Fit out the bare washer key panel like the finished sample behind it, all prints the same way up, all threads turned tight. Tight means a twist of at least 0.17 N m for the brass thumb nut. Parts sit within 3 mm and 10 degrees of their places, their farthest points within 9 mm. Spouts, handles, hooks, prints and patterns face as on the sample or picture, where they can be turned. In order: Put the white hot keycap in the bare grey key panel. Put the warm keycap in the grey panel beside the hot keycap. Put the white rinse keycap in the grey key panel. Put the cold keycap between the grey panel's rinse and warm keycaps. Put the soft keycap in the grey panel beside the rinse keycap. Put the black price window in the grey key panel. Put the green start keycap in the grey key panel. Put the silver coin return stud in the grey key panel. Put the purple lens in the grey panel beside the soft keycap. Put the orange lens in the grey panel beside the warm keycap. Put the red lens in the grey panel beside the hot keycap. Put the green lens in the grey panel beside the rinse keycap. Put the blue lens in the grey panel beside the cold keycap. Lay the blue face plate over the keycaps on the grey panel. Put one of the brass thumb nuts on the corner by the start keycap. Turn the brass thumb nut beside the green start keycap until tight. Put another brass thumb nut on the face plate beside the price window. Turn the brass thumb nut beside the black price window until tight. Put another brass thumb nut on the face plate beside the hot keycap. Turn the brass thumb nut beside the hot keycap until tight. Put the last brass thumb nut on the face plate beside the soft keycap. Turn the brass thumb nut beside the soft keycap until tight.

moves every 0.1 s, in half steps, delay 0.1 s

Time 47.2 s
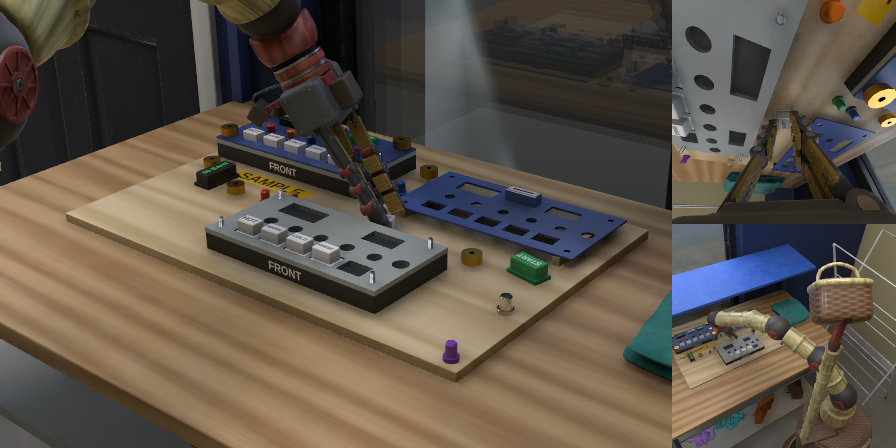C525 R508636554545588485530500595018e451534470

hold
hold
R500496497502500499493
R497494497502500499504
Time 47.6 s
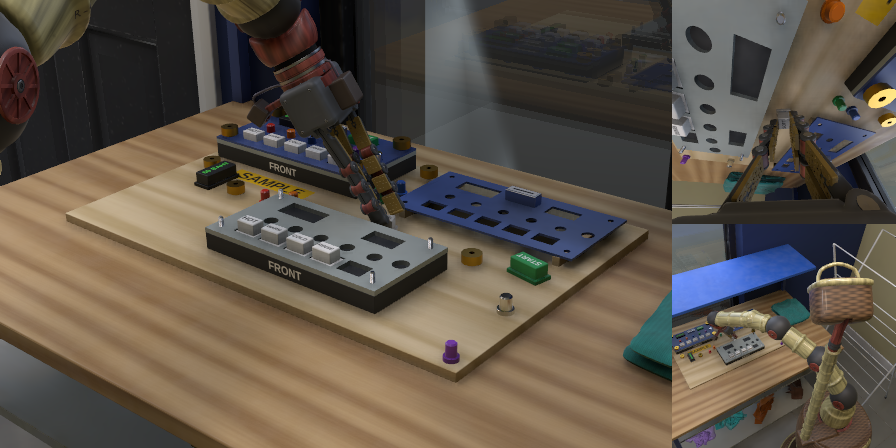C525 R508636554545588486530500595017e451534470

R494486500
R490476501
R481458503
R473444499500492503500
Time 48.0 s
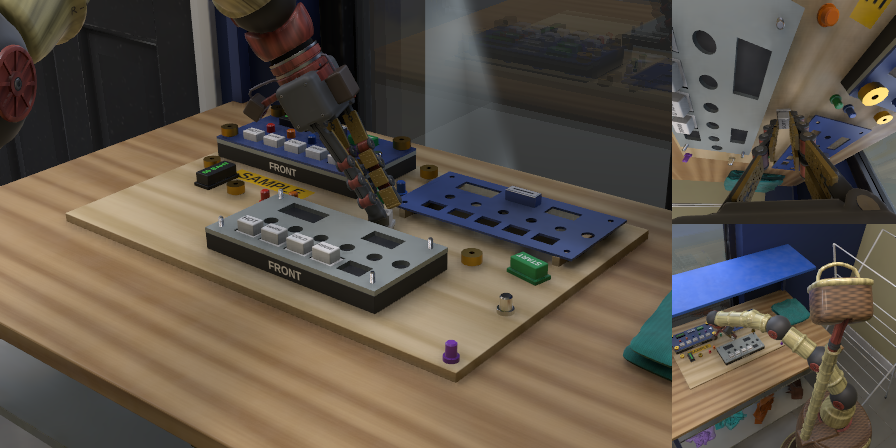C525 R507632555545588486530500595017e450532469

R471442485490462516500
R479452463479430531500
R490470448476410539500
R497484444477404541500
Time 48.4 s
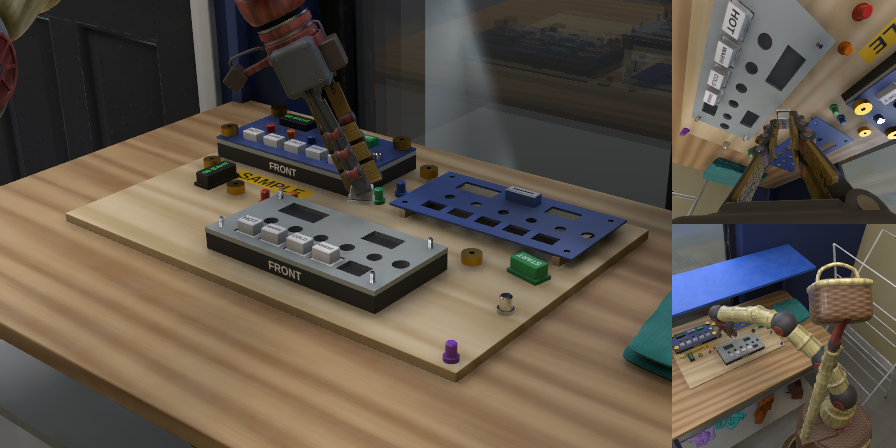C525 R502623549534594493489512599017e450520460

R500494445483402538500
R501496446489402536500
R500496445493402532500
R500496445499402530500
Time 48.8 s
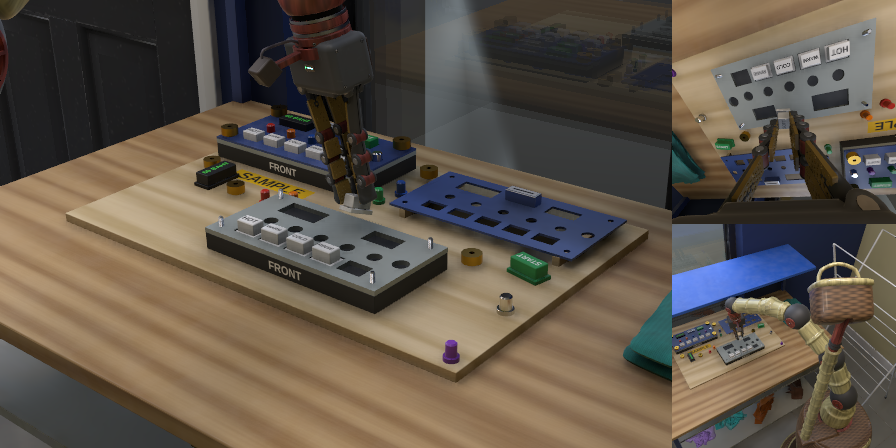C525 R502623539513599500427509568017e456512449

R501496446504404529500
R502496448509406526500
R502498448512406524500
R502498448518406521500
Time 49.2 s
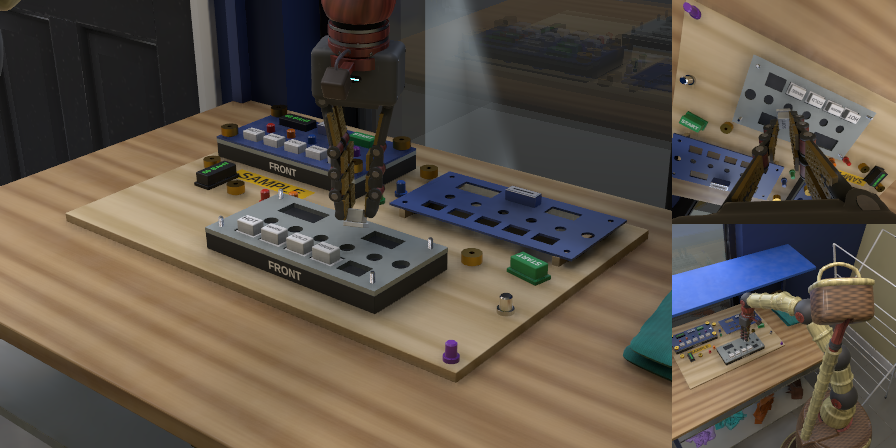C525 R503623529492599508401491509017e461508441

R500498448524406519500
R500498448530408519500
R498502446533408517500
R499504456533418514500
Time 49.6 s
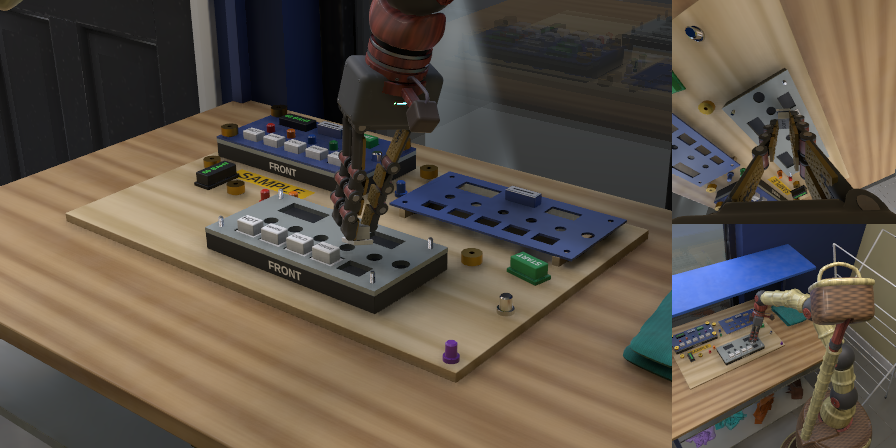C525 R503623519472595515417484446017e467507434

R495508470525444507500
R494510484514470504500
hold
R497500497
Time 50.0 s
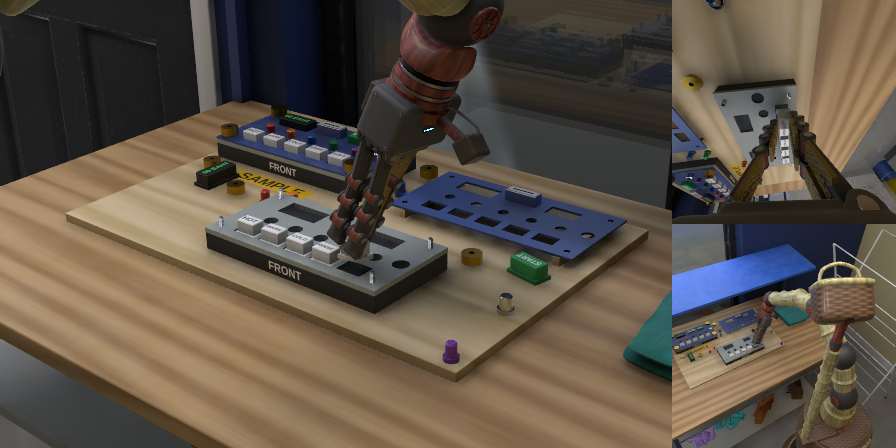C525 R502625515463591518435489424017e470508433

hold
hold
R500504497
R499510498500502500500
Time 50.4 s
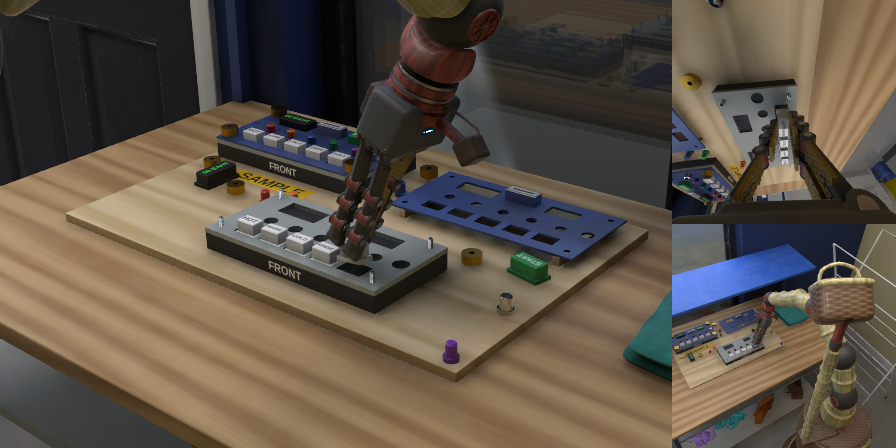C525 R502626515464591518435489425017e470508433

R499512498
R500508500
R500502503
R498500504501500502500
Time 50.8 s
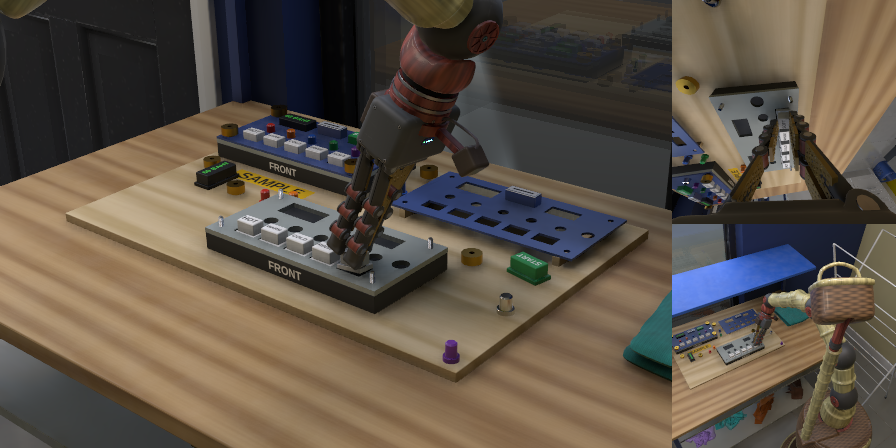C525 R502628515464591518435489425017e470509434

R498498501506500500500
R500502494511500498500
R501502492516502497500
R499502490514500498500
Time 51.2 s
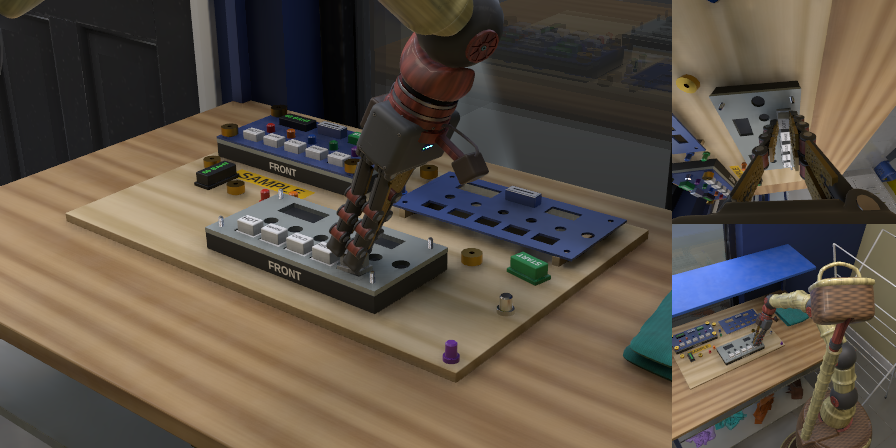C525 R502629515464591523435493425017e470509433

R499500493508500501500
hold
hold
hold
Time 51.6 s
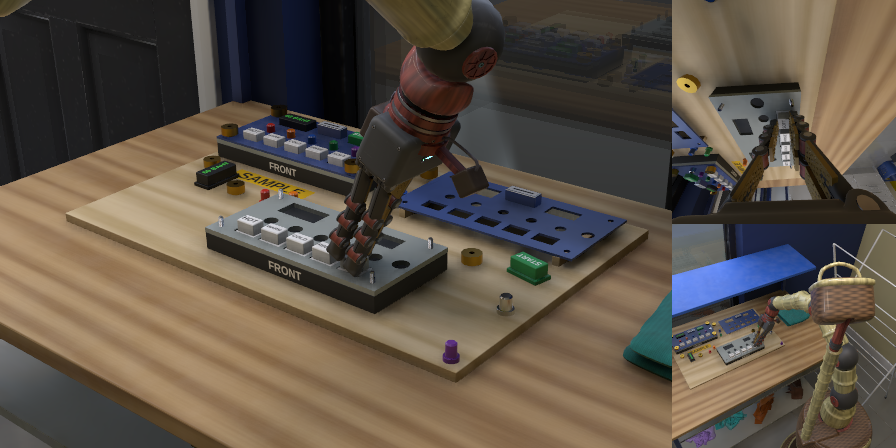C525 R502630515464589527434497425017e470508431

R500496497502500499510
R500496497502500499506
R499496496500500500500
hold
hold
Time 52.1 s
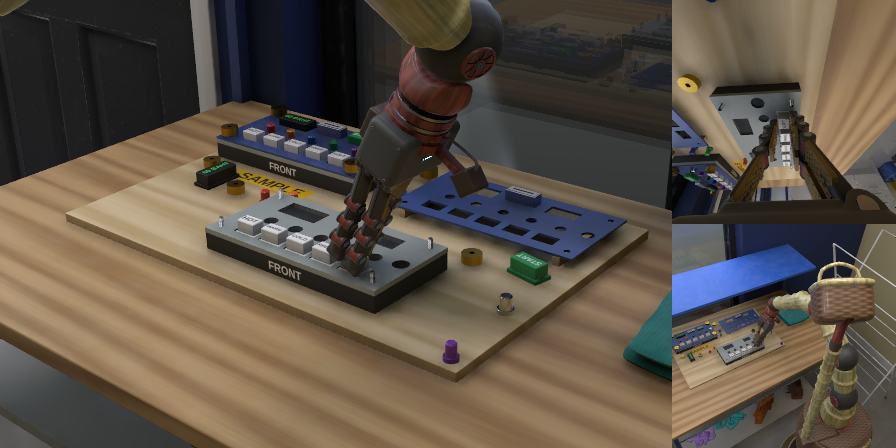C525 R502630515464589528434497425018e470508430

hold
R500492497
R503484495
R504472499503496497500
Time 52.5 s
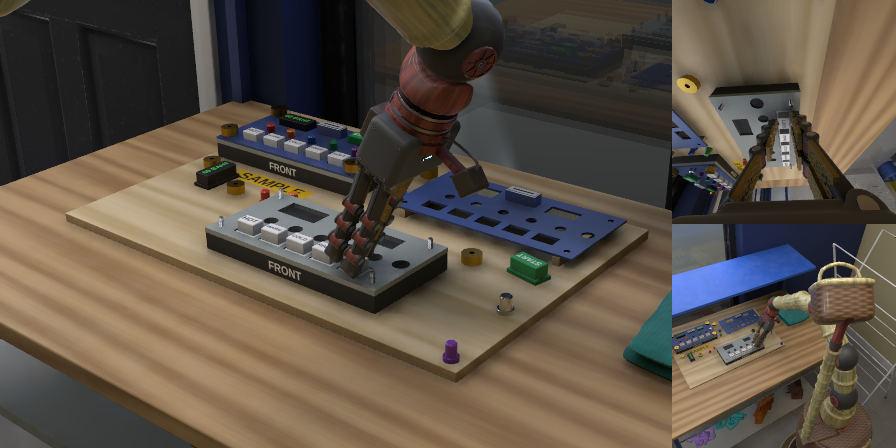C525 R502629515464589528434497425023e470508430

R499460511503488492500
R482460537507476483514
R460472567510464475500
R443486587511456470500
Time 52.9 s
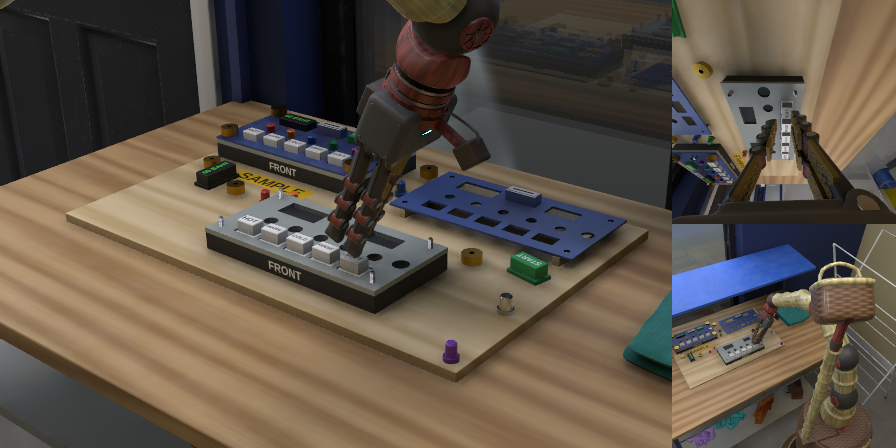C525 R501623517467590527441503420023e467506430

R438492593509454468500
R438494593509452468500
R438494593509452471500
R438494593508452469500
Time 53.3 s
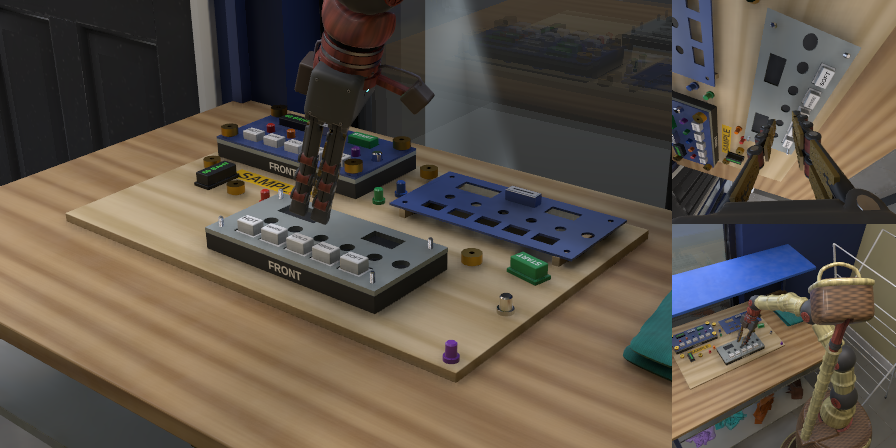C525 R488622538480595524476519405034e457508441

R438494593506452471500
R438496593504452470500
R439496592504452470500
R439494592502452472500
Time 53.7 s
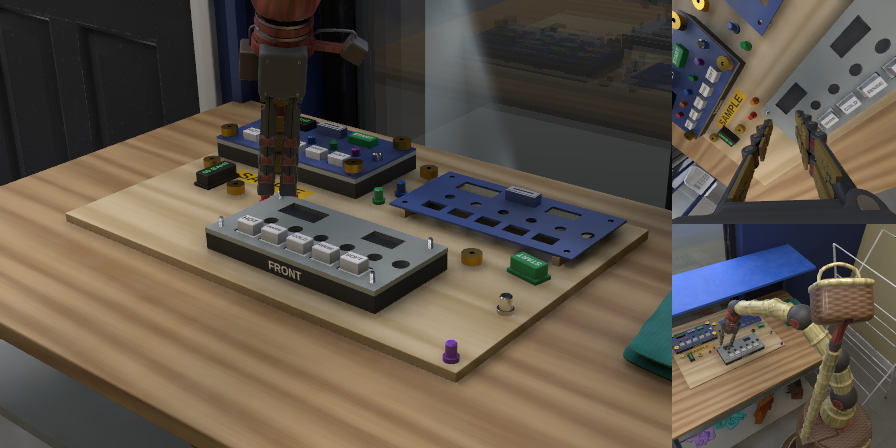C525 R476622558492597522513523403037e449514452

R438494590499452472500
R438496593499452472500
R438500593496450471500
R439502592495450473500
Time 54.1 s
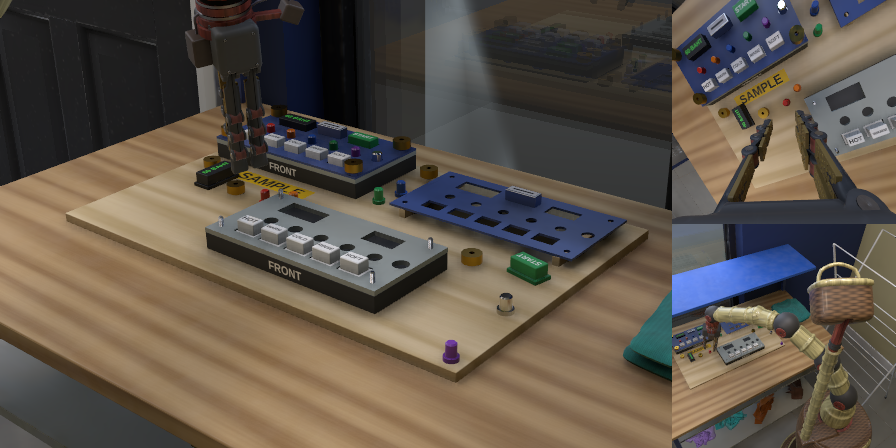C525 R463622577505598520549515414037e441524466

R441506591493452474500
R456520575494462478500
R478538551497478487500
R497542524500490494500
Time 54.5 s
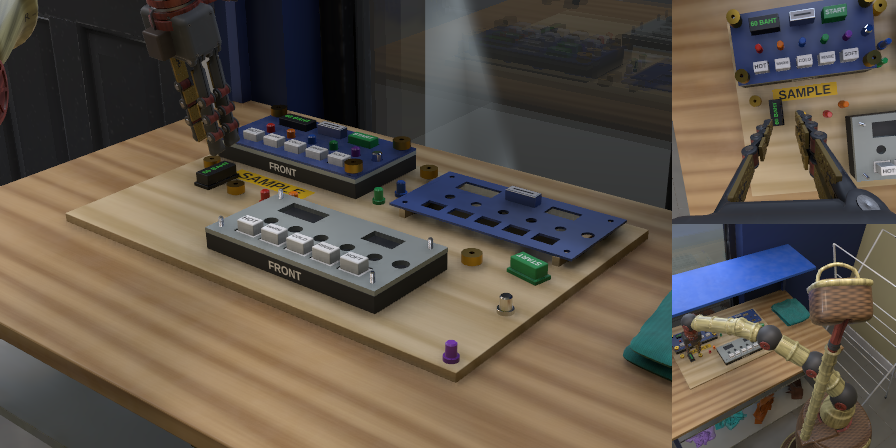C525 R453625594515597517574500432037e434540479

R505532509
R504516499
hold
hold
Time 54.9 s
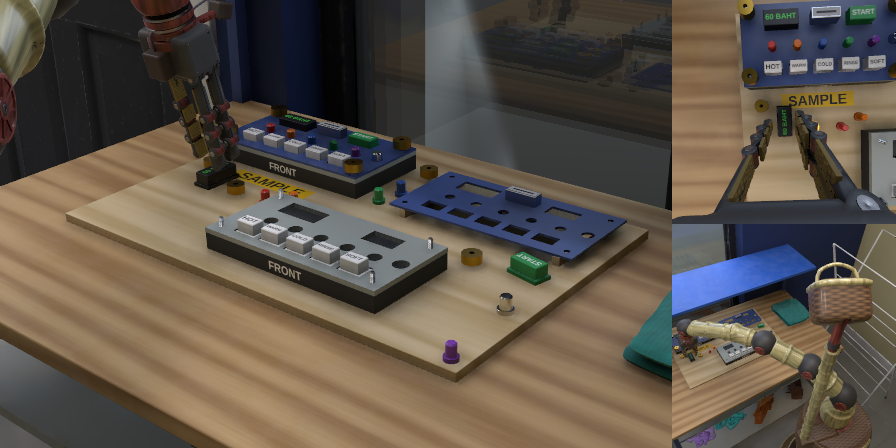C525 R453632597516597518575500434037e434543480

hold
hold
R502506499
R504514502
R504520502
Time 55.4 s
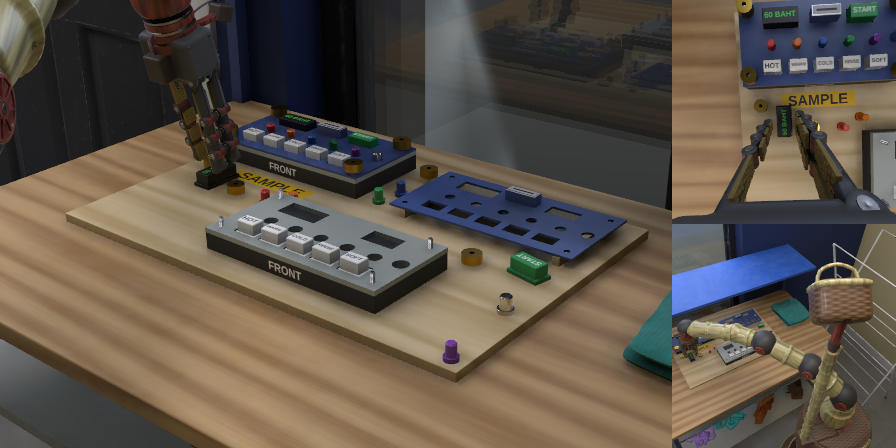C525 R453633597516597518575500434037e434545481

R503514500500500500480
R502504499
R500498497
hold
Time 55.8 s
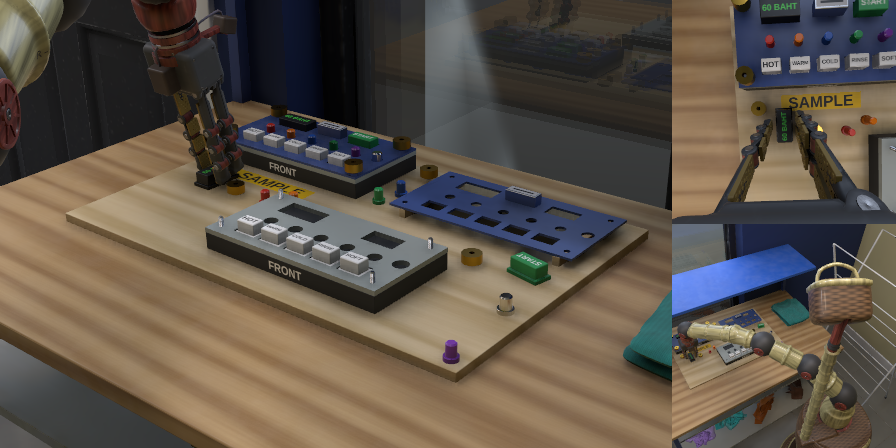C525 R454636598516597518575500434037e435547482

hold
hold
hold
hold
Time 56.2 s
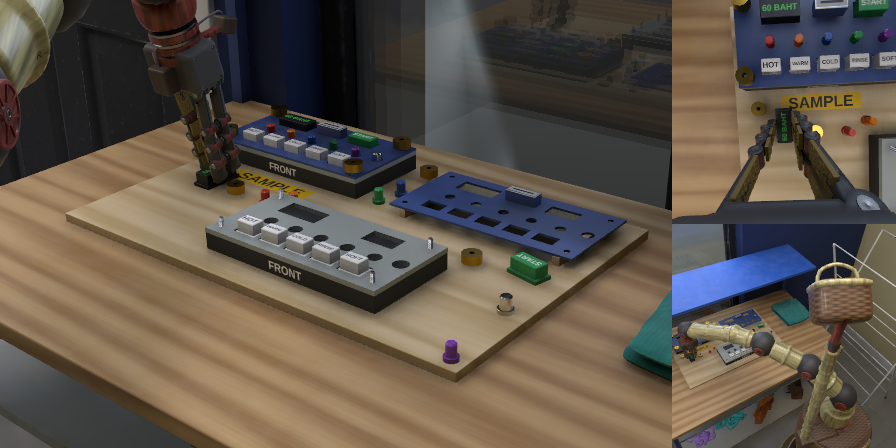C525 R454636598516597518575500434024e435547482

hold
R499496496500500500493
R499494496500500500504
R498486494
R496476493
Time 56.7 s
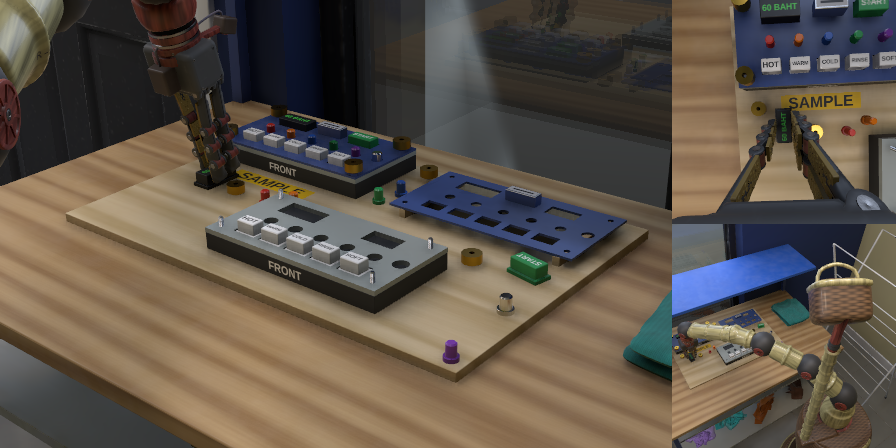C525 R454636597516597518575500434023e435546482

R498458486501506502500
R503446473501514502500
R519442452501536504500
R535452433501558507500
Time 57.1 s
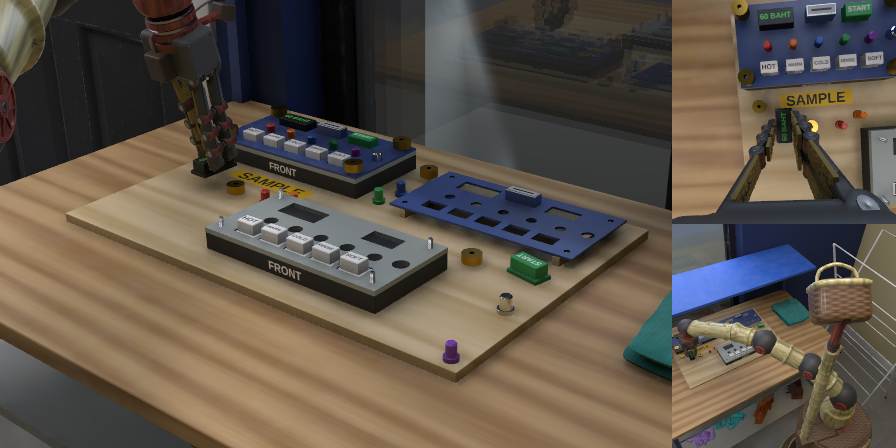C525 R454628594516597518571501429023e435538478

R551468421501576510500
R560480416499586508500
R563490414500590506500
R565494413501592504500
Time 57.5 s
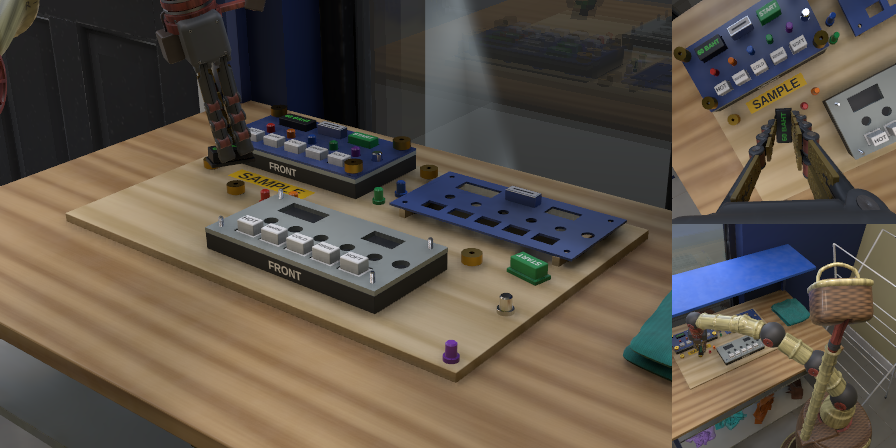C525 R463623581517598511533505406023e438530472

R565498413503592500500
R567498413502592499500
R563502417502586496500
R557504425502578496500
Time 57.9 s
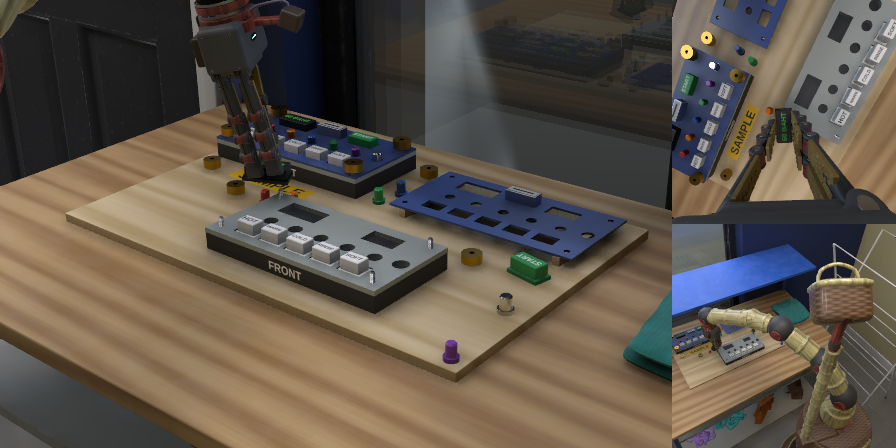C525 R478623562520598499463507407023e444522463

R541508446502556496500
R524508469500530497500
R508506488499512498500
R502500496
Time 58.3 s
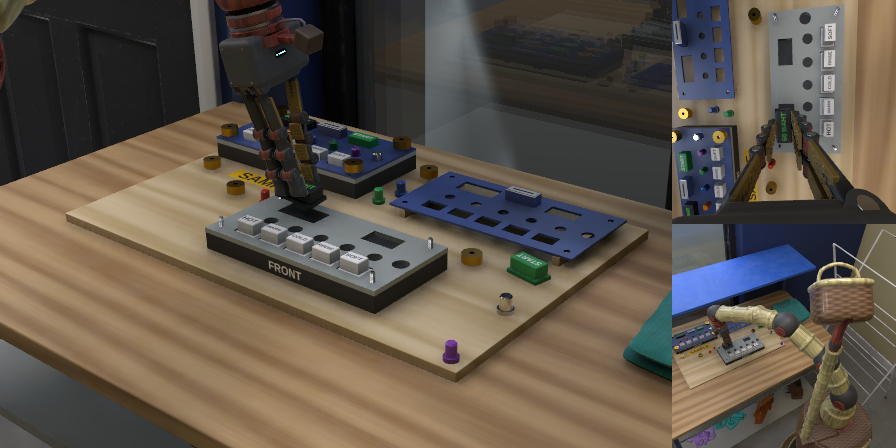C525 R485625553521598493435509425023e447522462

hold
hold
R500504494
R499512493502498499500
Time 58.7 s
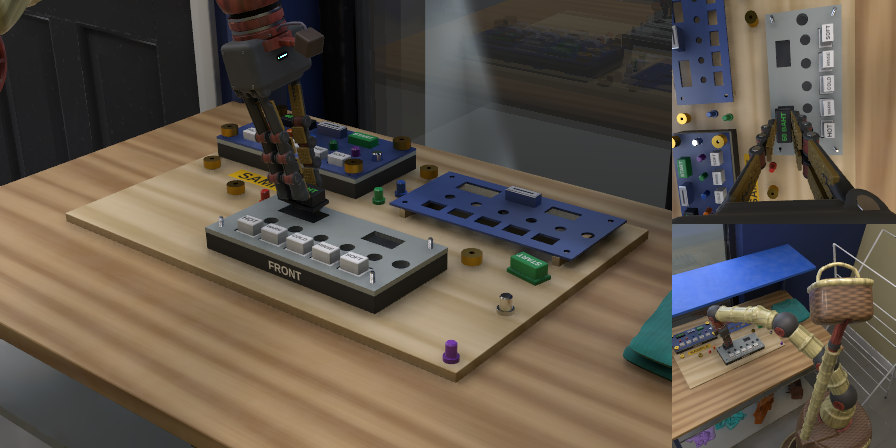C525 R485625553521598493434509425023e447522462

R499516493
R499508496
R499502493
R501500492
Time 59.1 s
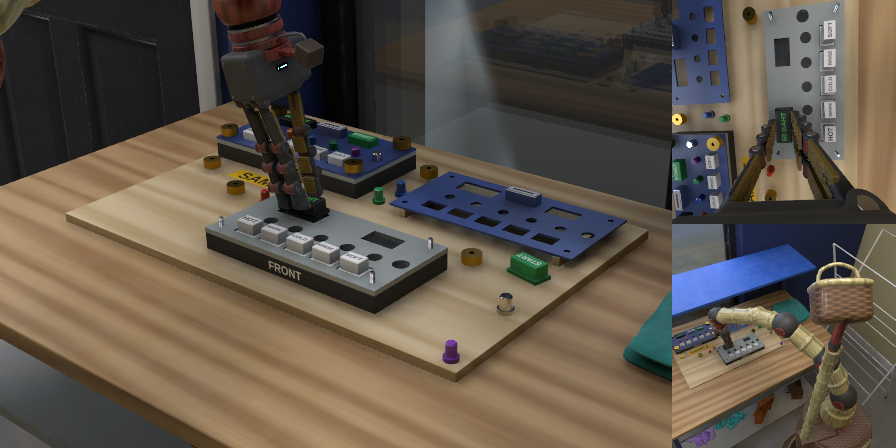C525 R485628553521597494435509425023e447522462

R502500493497500503500
R500502497493500504500
R502504499489500502500
R501504502489500502500
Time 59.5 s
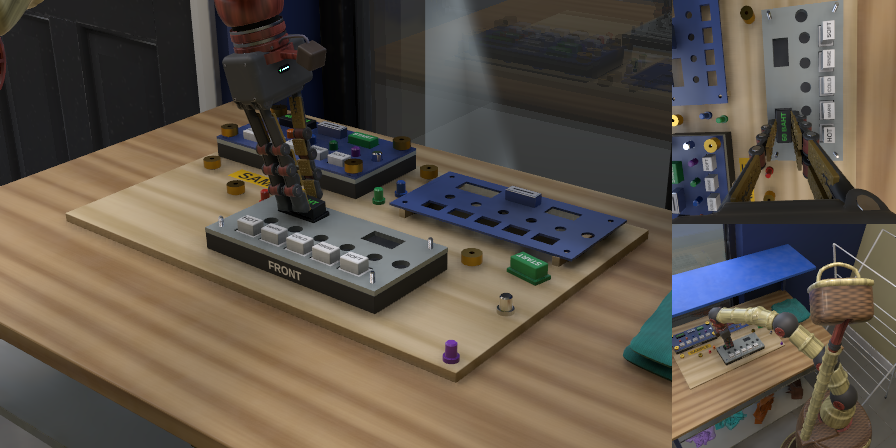C525 R485629552520598492434507425023e447523463

R500502500
hold
hold
R499496496500500500510
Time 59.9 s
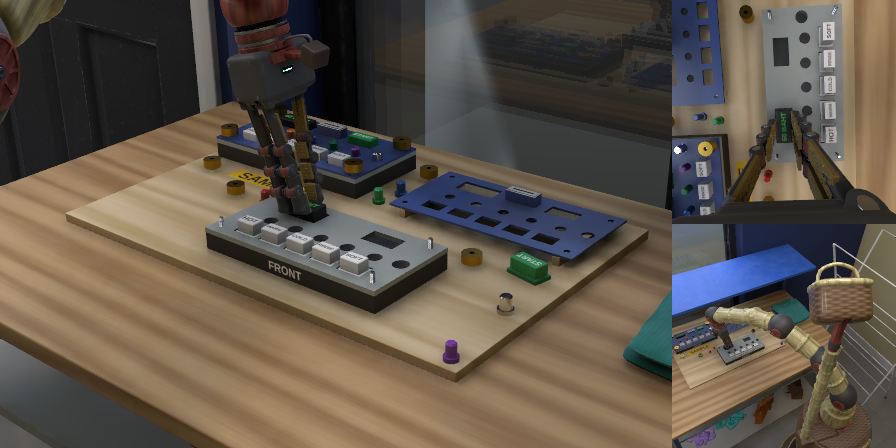C525 R485630553519597487434502425023e448526466

R500496497500500500506
hold
R500496497
hold
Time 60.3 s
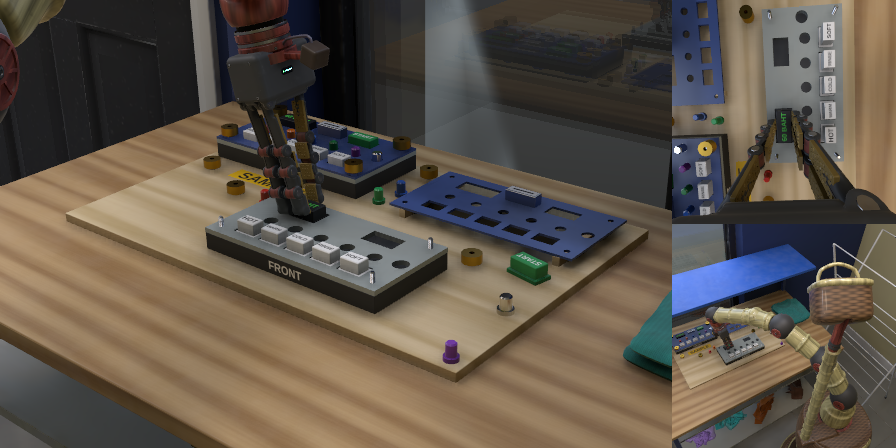C525 R486630553519597487435502424029e448526466

R497488500
R499478498
R513466491507502502500
R534460478515502505504
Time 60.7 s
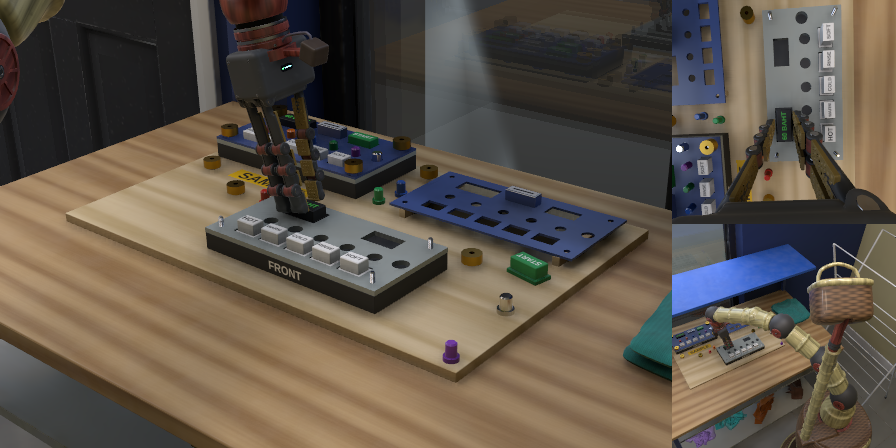C525 R485628553519597487435502424029e448525464

R564466461523504512500
R585480445527506516500
R597492440530506519500
R598494442531506518500
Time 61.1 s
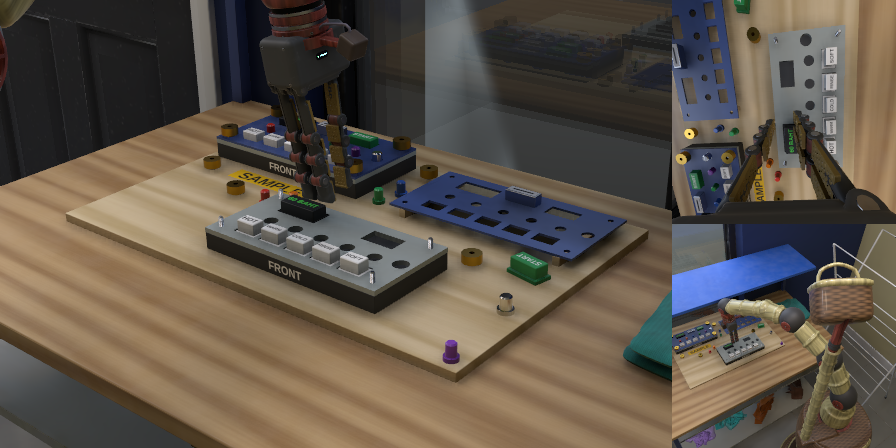C525 R499623545510599502431509428033e457515451

R598496442531506518500
R597498440530506519500
R599498441528506520500
R599498441528506520500
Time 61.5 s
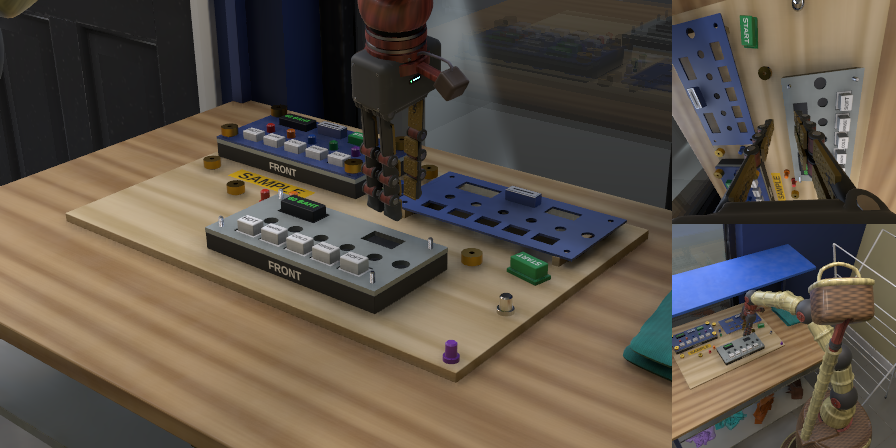C525 R519623534497597523427514433033e468511438

R598498442528506520500
R598500442527506522500
R598504442524506524500
R595508447519504526500
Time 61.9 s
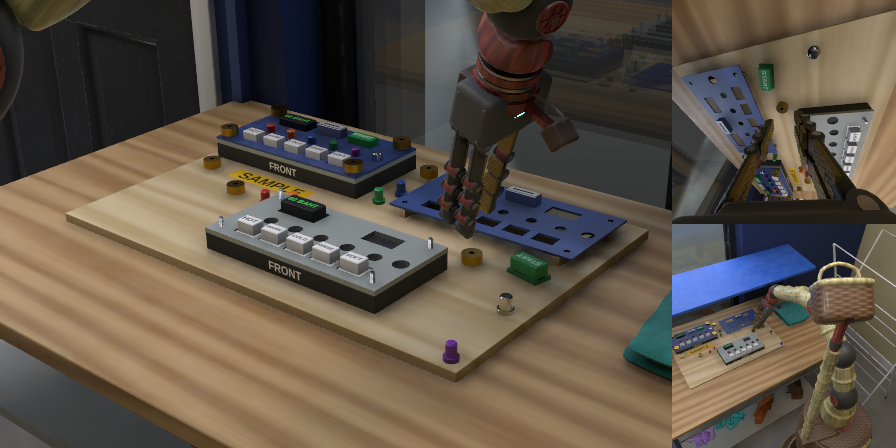C525 R539624523484590541422514439033e483516430

R573518466508502525500
R544530486498500523500
R514532501492498515500
R498522507492498507500
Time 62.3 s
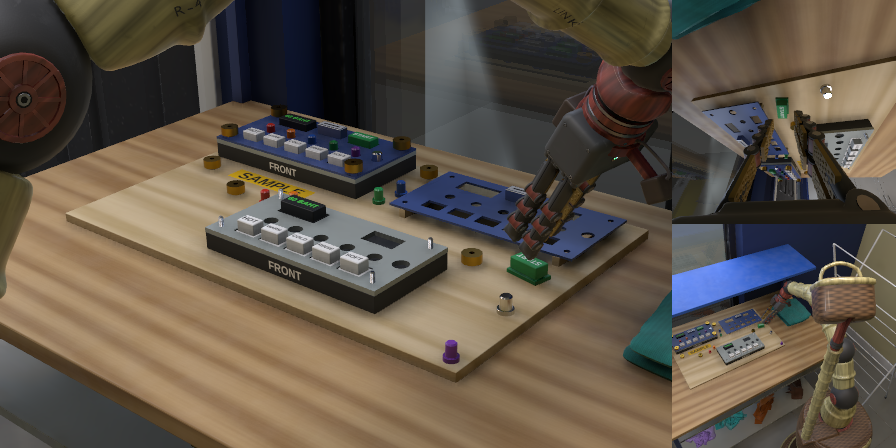C525 R552628518470584545420503441033e496527431

R494506505
hold
hold
hold
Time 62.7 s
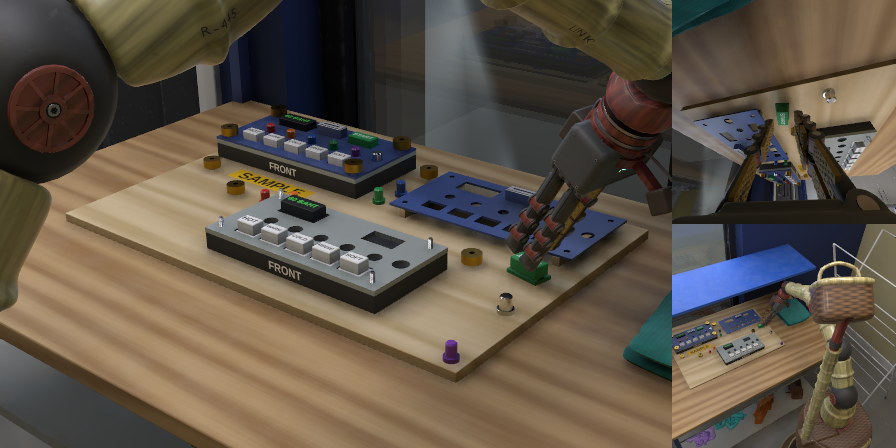C525 R552631519468585543420500440033e497528432

hold
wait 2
R497494500
hold
hold
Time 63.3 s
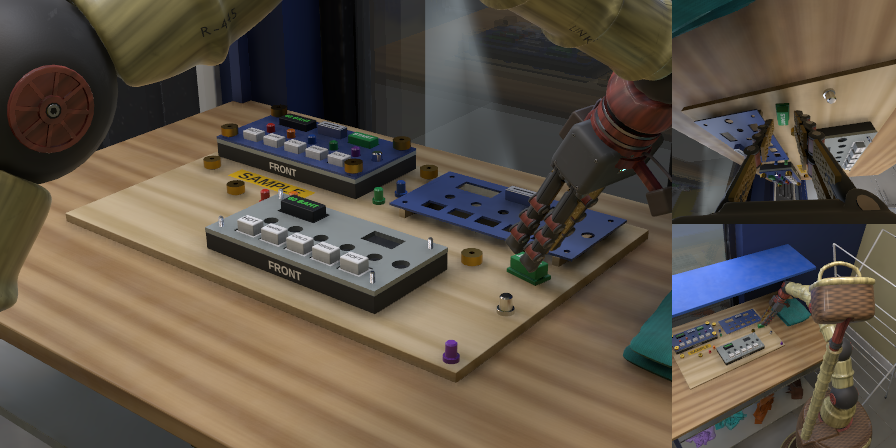C525 R552631519468585543420500440033e496528432

hold
R495510507
R491522513
R489526515
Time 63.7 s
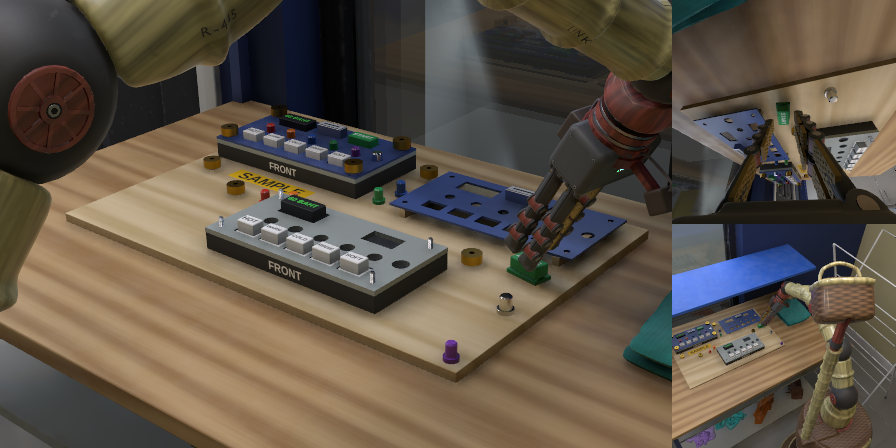C525 R551633521468585543420500440033e497529434

R492516509500500500480
hold
hold
hold
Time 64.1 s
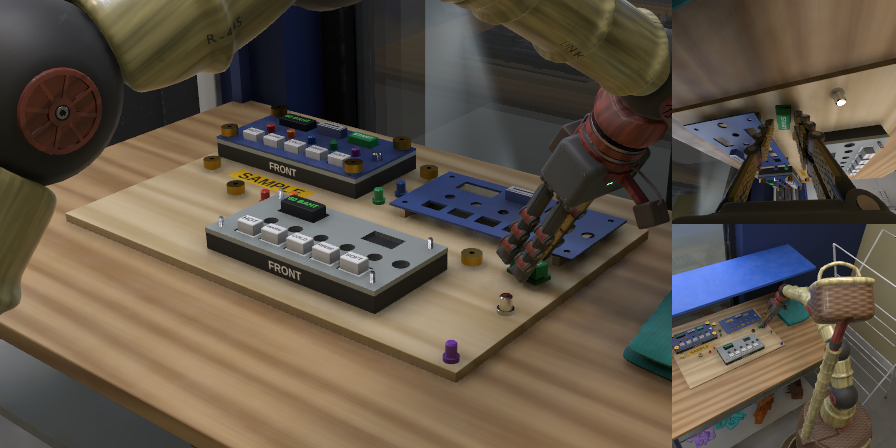C525 R550636522468585543420500440027e497531435

hold
hold
hold
R499498498500500500493
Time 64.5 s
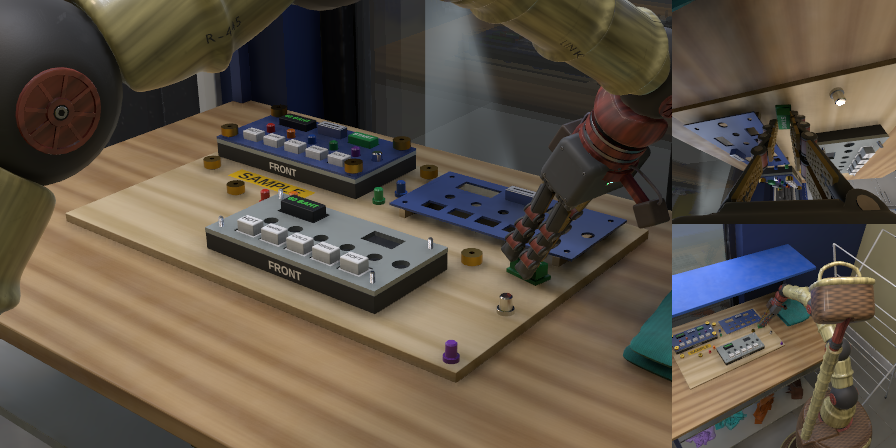C525 R550635522468585543420500440019e497531435

R500496497
R502488493
R505478488503502497500
R506458479505510496500
R503444473502524496500
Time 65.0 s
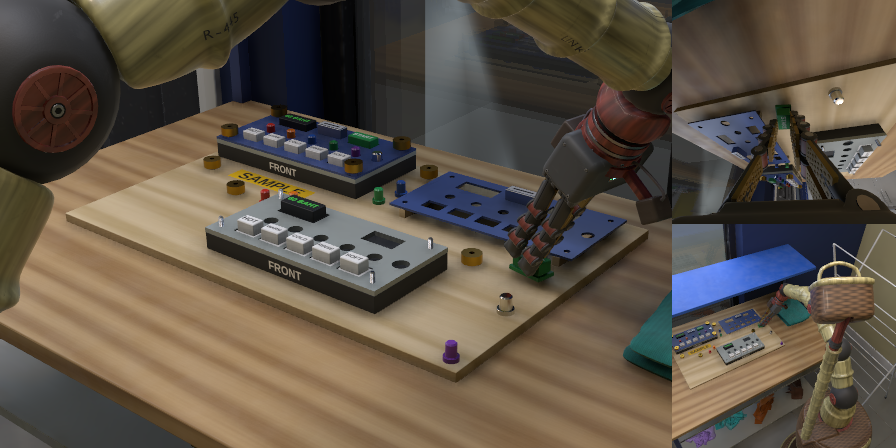C525 R551632520470584545419502442019e495527432

R487440479487550503500
R468450491472574511500
R456466507465586512500
R454480514465584512500
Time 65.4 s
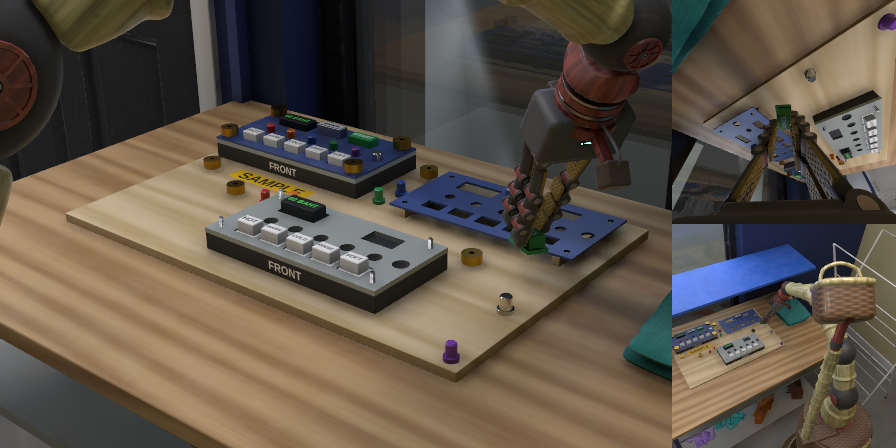C525 R546623518486590542402493483019e483514429

R453490516469582511500
R453496516474584509500
R451496516477586507500
R451494516480584501500
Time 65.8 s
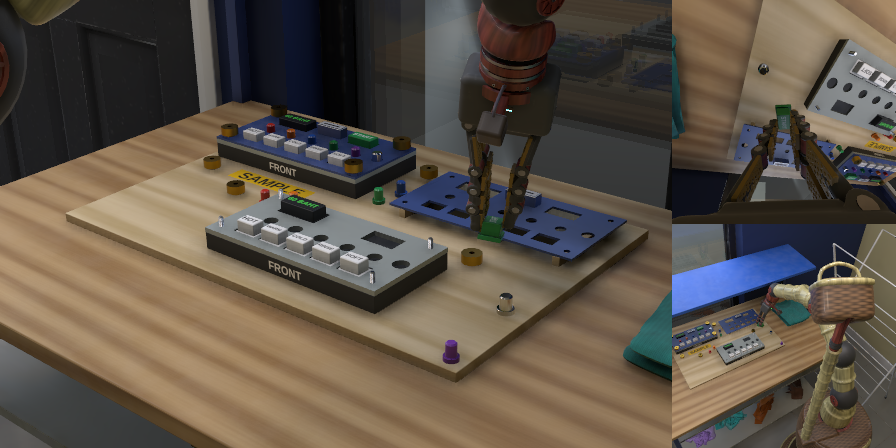C525 R537622522501596527410489541019e473509433

R453494516483582499500
R453494516485584497500
R453496516488586495500
R452496518489586491500
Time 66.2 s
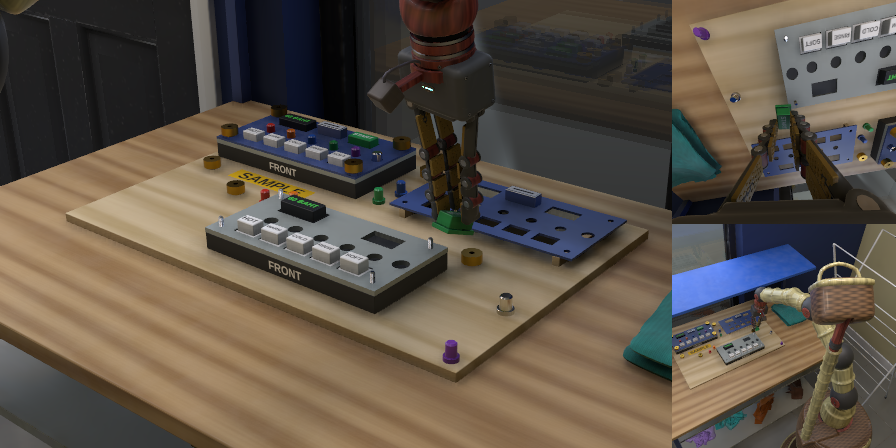C525 R527622525514598511447498585019e465508439

R452496518493586485500
R449496518494588481500
R449500518498592476500
R448500519502594472500
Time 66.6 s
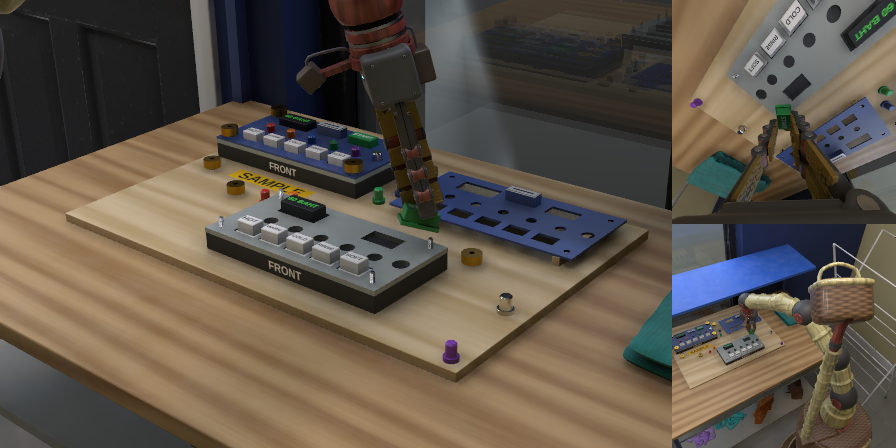C525 R517622530528596494505505600019e457512447

R449502518507592468500
R451504516510586465500
R465510509509566471500
R481512503506542479500
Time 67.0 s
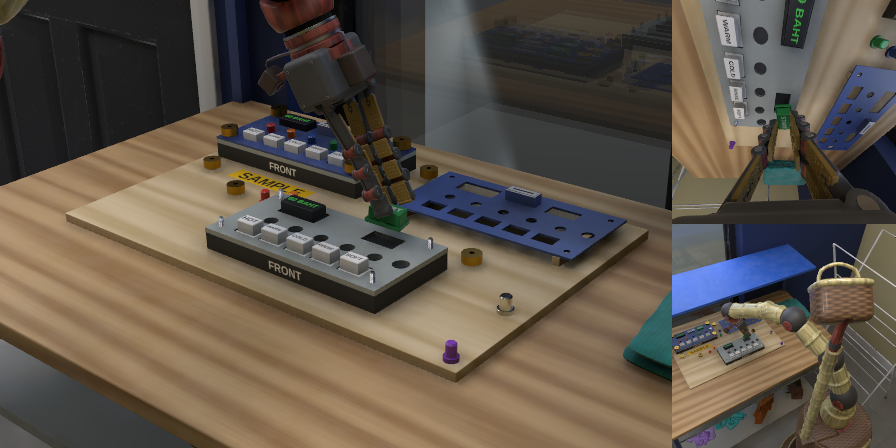C525 R508623533541589478558493581019e451518457

R495508497502520490500
R500500497
hold
hold
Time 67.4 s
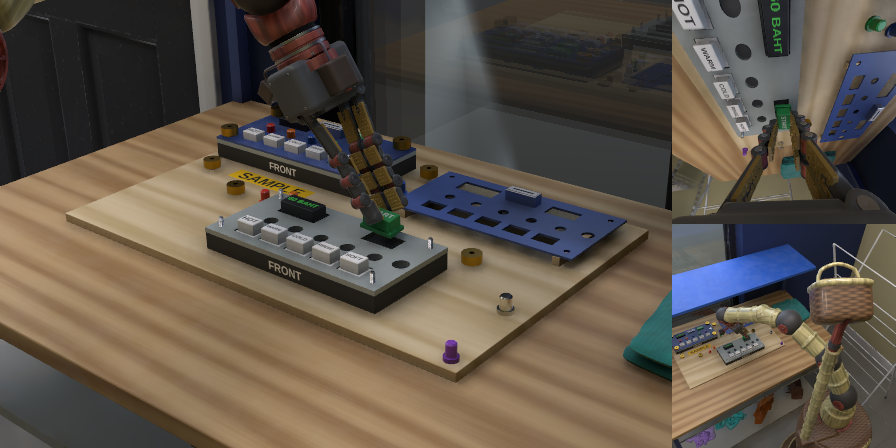C525 R508625533542587475565490575019e450520459

hold
R499506496503500500500
R499514496
R500514494
R500508497
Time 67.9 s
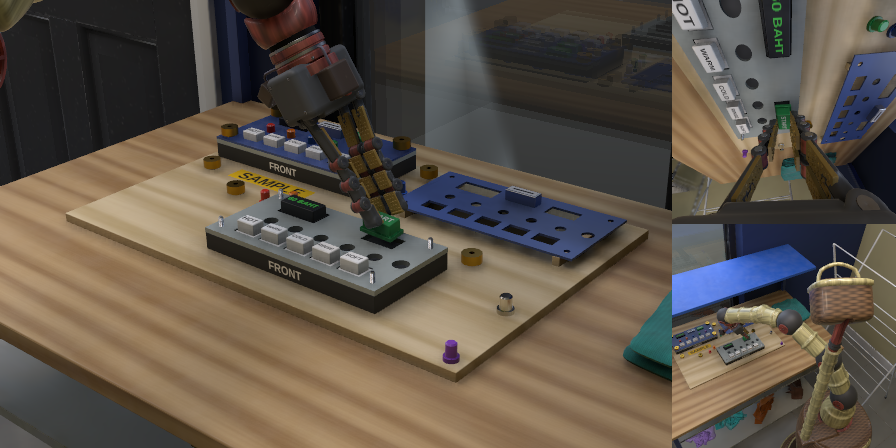C525 R508627533542587476565489575019e450521459

R500502494
R501500492
R501500492496500501500
R500502497491500502500
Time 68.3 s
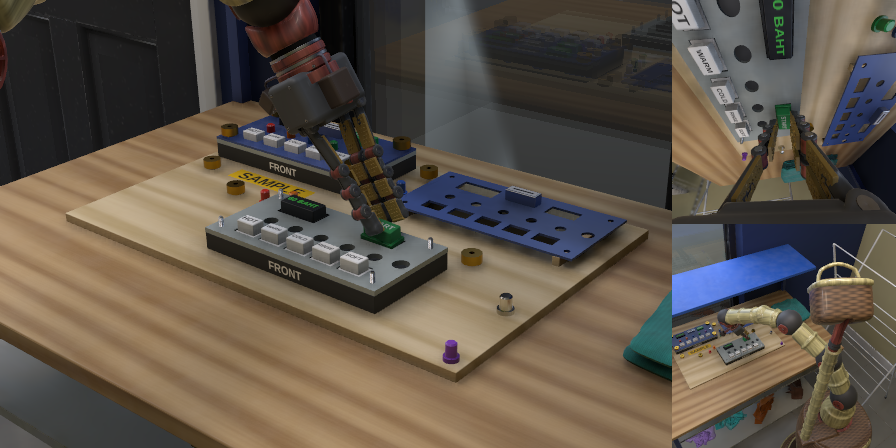C525 R508628532542587476565489575019e451521459

R498504501487500503500
R497506503487500503500
R498502501
R499498498497500500500
